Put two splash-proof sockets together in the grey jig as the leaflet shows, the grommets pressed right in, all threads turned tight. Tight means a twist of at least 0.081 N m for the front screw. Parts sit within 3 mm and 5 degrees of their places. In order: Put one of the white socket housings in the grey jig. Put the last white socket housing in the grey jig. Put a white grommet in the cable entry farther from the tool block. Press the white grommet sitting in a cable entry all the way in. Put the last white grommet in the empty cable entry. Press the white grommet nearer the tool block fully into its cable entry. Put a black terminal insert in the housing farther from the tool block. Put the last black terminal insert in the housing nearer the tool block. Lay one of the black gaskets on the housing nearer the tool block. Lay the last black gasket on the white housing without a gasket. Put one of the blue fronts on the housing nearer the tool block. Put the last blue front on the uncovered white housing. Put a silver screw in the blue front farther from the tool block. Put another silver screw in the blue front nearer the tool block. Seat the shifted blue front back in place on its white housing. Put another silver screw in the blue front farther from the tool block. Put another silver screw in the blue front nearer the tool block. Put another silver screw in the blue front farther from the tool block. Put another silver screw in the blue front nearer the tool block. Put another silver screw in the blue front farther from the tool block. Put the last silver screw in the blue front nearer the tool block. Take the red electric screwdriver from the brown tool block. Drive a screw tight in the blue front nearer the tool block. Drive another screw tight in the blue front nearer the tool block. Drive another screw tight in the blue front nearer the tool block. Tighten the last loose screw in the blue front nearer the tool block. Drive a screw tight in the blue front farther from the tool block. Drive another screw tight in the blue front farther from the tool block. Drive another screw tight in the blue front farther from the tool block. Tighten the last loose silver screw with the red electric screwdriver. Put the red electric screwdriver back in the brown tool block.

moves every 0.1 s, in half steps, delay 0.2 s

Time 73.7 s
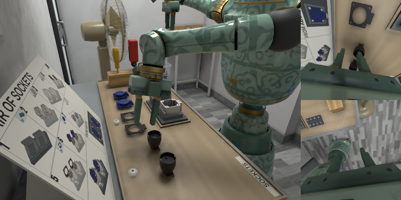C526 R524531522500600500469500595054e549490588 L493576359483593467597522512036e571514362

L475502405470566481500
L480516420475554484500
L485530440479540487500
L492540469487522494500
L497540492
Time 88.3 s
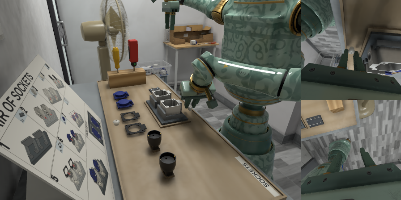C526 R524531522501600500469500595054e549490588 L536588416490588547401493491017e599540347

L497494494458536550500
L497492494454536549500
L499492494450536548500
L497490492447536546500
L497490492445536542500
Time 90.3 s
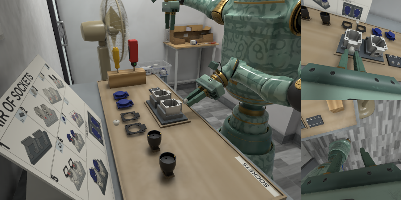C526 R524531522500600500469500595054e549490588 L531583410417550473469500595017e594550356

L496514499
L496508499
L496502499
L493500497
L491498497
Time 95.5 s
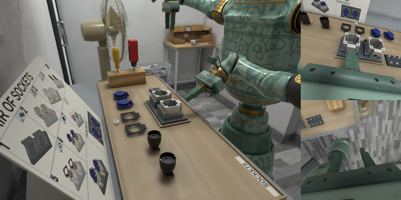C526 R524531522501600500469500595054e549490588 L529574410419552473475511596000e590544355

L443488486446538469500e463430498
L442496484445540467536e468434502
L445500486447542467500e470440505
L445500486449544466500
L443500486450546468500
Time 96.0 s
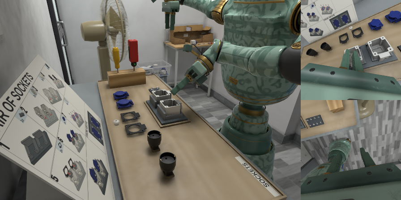C526 R524531522501600500469500595054e549490588 L514571406426562472517556581036e580526355

L443500486452548468500
L445500486454548468500
L447500485454550468500
L445500486454550468500
L445500486456552469500
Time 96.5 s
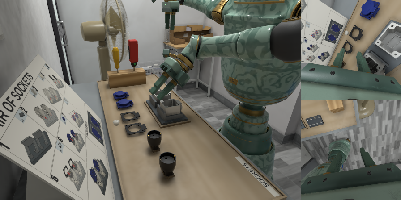C526 R524531522500600500469500595054e549490588 L499572402435571473562570534036e574516359

L445500486458554469500
L445500486460554469500
L445500486460556469500
L445500486460556469500
L445502486462558468500
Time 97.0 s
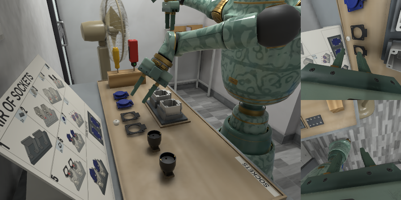C526 R524531522500600500469500595054e549490588 L484572397445579473583549474036e567511368

L445506486464558468500
L447512485466558470500
L449520487470556471500
L462536491478544478500
L477550494485528486500
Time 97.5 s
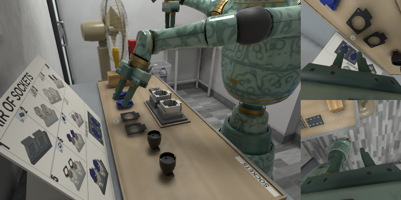C526 R524531522500600500469500595054e549490588 L469574393456586473565510424036e559514383

L491552496491514494500
L500546498
L502528502
L502512500
hold
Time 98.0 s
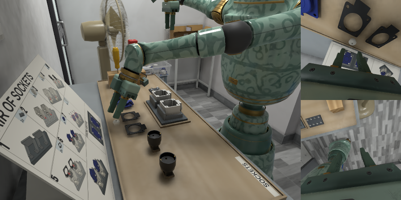C526 R524531522501600500469500595054e549490588 L465585392458587473554500416036e557522392

L502500500
L502502502
L502522502
L502542502
L502542502
L502530502
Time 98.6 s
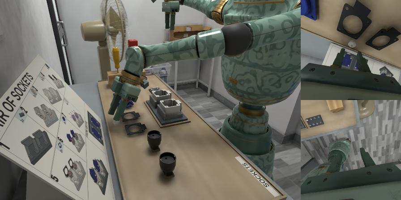C526 R524531522500600500469500595054e549490588 L466589393458587473555500416036e557525393

L502514500
hold
hold
L500494500
L500484500e500484490
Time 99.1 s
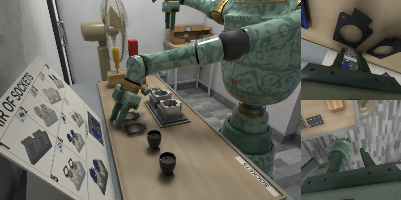C526 R524531522500600500469500595054e549490588 L466594393458586472554499416036e557527395

L500484500e503484491
L502492500500500500478e503492495
hold
hold
hold
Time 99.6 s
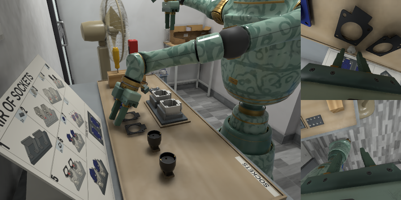C526 R524531522500600500469500595054e549490588 L466592393458587473554500416022e557525394

L500496500
L500476500
L502450502502500502496
L509424504505490507500
L520412511512478512500
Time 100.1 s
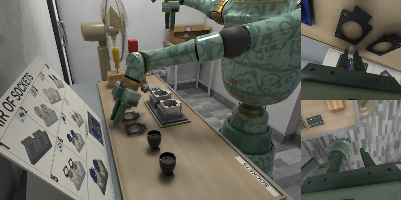C526 R524531522501600500469500595054e549490588 L466588393458587473554500416017e557522391

L536426522522460518500e518442442
L548452532529446527500
L555478537534440530500
L557492536538440532500
L557496536541440533500
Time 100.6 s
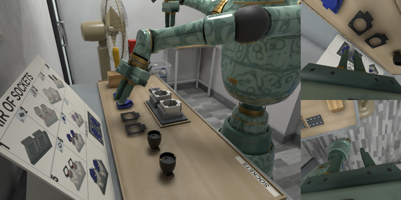C526 R524531522501600500469500595054e549490588 L474571398451583473575525439017e562510377

L557498536541440533500
L557500536542440531500
L558500538544442533500
L557498536544444533500
L557498536546446532500
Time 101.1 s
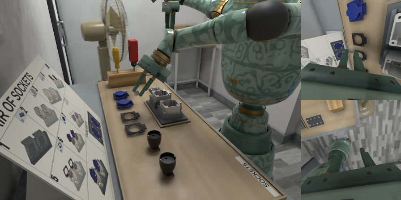C526 R524531522501600500469500595054e549490588 L489570408440576473579562499017e566510369

L555500537549446534500
L556500539549448534500
L558498538551450534500
L557498536553452533500
L555498537553454533500e500544512
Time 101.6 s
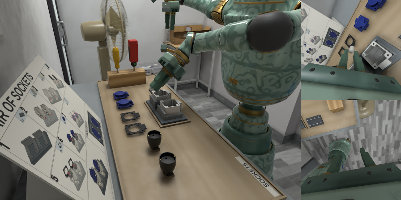C526 R524531522501600500469500595054e549490588 L503570418431567473542568560017e567518368

L555498537553454533500e499550518
L555498537555454535500e502564520
L555504535557458534500e508578523
L548512532554462531500e517586525
L540522529548466528500e529598527
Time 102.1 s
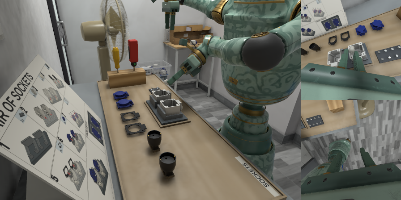C526 R524531522501600500469500595054e549490588 L518569428422557473492534594017e568533372

L524536518532478521500e534584520
L507548507518488511500e530558509
L498548500e520534500
L494542499502500502500
L496526499
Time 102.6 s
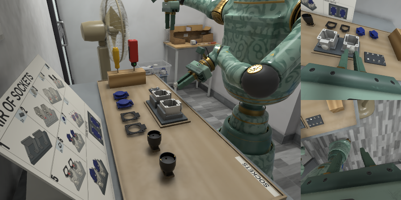C526 R524531522501600500469500595054e549490588 L525578433418550473469500595017e575551376

hold
hold
hold
L498512498
L495526497500502500500
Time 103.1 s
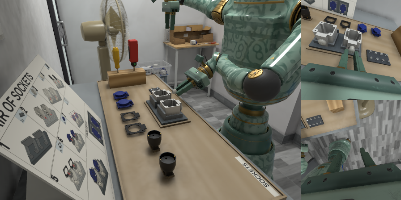C526 R524531522500600500469500595054e549490588 L524582433417550473469500595017e575551376

L495524497
L495514497500502500500
L496506499
L496502499
L493498497
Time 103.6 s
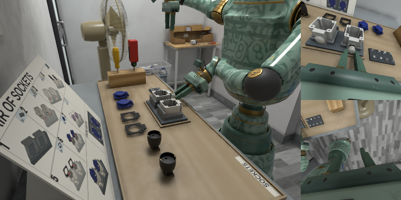C526 R524531522501600500469500595054e549490588 L522587432417550474470500595020e575550375

L491498497
L489500498500500500490
L489500496
L489498496e491484497
L489498496
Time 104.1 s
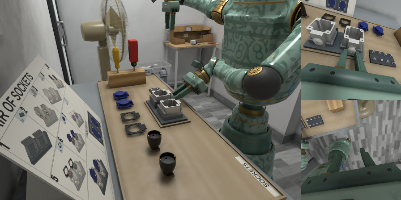C526 R524531522501600500469500595054e549490588 L520587431417550474470500595022e574549375

L491498497
hold
hold
L493498497500500500510
hold
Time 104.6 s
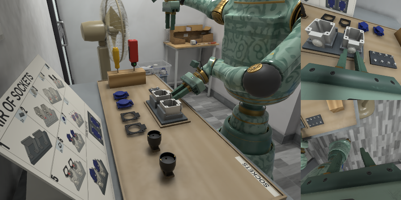C526 R524531522500600500469500595054e549490588 L519587431417550474470500595022e573548375

hold
hold
L504500501
L519500507
L532502510
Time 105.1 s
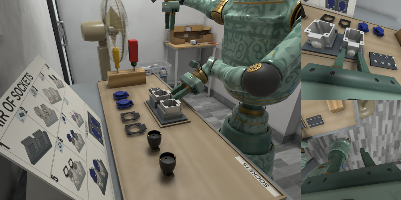C526 R524531522500600500469500595054e549490588 L518587430417550474470500595032e573547375

L526500508
hold
hold
L500500500500500500468
hold
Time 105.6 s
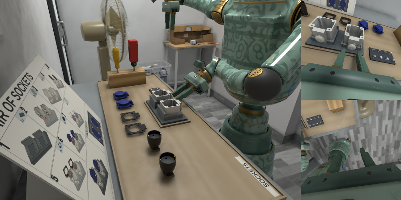C526 R524531522501600500469500595054e549490588 L523587432418550474470500595032e575551375

hold
hold
L498500498
L493500497
L487498496
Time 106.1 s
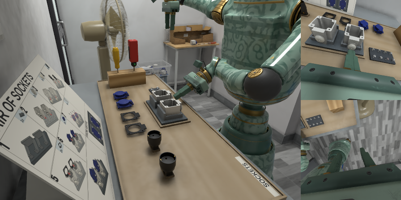C526 R524531522501600500469500595054e549490588 L523587432418550475470500595000e575551375

L485498495
L485498495e491484497
L482498493e491484497
L478500492e492486499
L476500490
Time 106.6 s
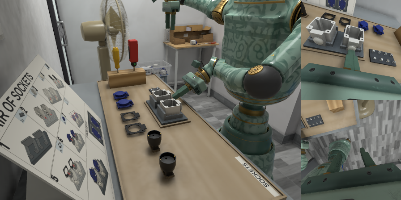C526 R524531522500600500469500595054e549490588 L521587432418551475471500596000e574548375

L476500490
hold
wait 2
L488498490
L499498494
L510502500
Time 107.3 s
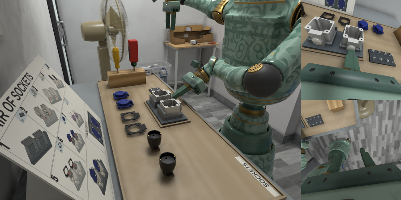C526 R525531523500600500469500595054e549490588 L520587432418551475471500596000e574548375

L519496505
L524474508e505508503
L516454499500500498500e501494494
L496454466506500479500e501458461
L479464429512500455500e507422426
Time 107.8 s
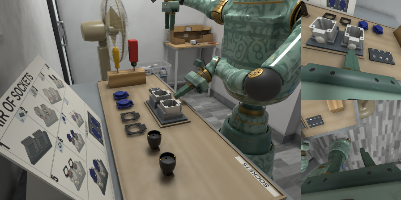C526 R524531522500600500469500595054e549490588 L524584432418551475471500596000e575550375

L472470410518500442500e517406414
L471470404519500438540
L471468404519500438540
L471468404521500437537
L473466405521500437500
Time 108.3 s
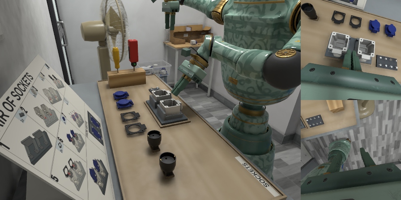C526 R524531522500600500469500595054e549490588 L518575412448583483470501595034e580529357

L476466411520500442500
L481472428516500452500
L487480450510502466500
L495488474505500481500
L501496492501500494500
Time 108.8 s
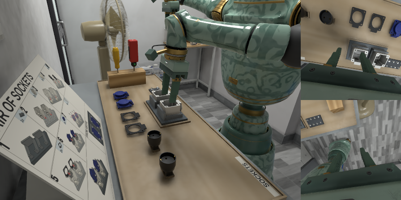C526 R524531522500600500469500595054e549490588 L512568390495600499470500595056e577518357

hold
hold
hold
B503503500
B508508499
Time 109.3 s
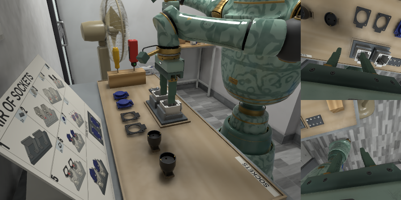C526 R524531522501600500469500595054e549490588 L511567388500600500470500596056e576517357

B513514499
B517519499
B521523499
B523524498
B523524498
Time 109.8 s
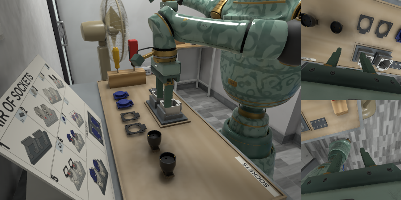C526 R520531513500600500469500595054e545490578 L507567378500600500471500596056e571517348

B521523499
B518520499
B515517499
B510511499
hold
